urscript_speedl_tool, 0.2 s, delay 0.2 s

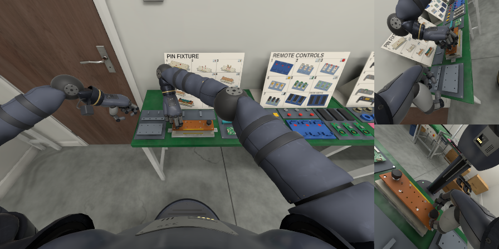R -48 470 384, 0 100 -1, 27 -1 -96, 31, tips 15 24 124, 24 70 125, 6 70 126, -10 40 66, -22 39 59. L -261 422 368, 1 100 0, -81 1 -58, 11, tips 18 -28 106, 17 -66 108, 7 -43 74, -10 -40 66, -21 -39 59. Base. Head 0 52. Camera 1347, 0 79 62, 100 0 0

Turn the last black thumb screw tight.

speedl(in_tool([-0.004, 0.000, 0.001, 0.00, 0.00, 0.00]), a=5) # right
rq_move(198) # right
set_thumb([0.000, 0.010, 0.000]) # right
set_index([0.000, -0.010, 0.000]) # right
set_middle([0.000, -0.010, 0.000]) # right
set_ring([0.000, 0.000, 0.000]) # right
set_little([0.000, 0.000, 0.000]) # right
speedl(in_tool([0.000, 0.000, 0.000, 0.00, 0.00, 0.00]), a=5) # left
rq_move(224) # left
set_thumb([0.000, 0.000, 0.000]) # left
set_index([0.000, 0.000, 0.000]) # left
set_middle([0.000, 0.000, 0.000]) # left
set_ring([0.000, 0.000, 0.000]) # left
set_little([0.000, 0.000, 0.000]) # left
set_base([0.000, 0.000, 0.00])
set_head([0.00, 0.00])
